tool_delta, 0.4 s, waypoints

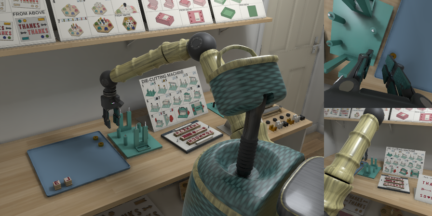R -229 789 1393, 2 100 0, -83 1 -56, 36. Camera 914, 1 45 89, 100 -3 0

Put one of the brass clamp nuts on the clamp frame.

R484568534499499477500
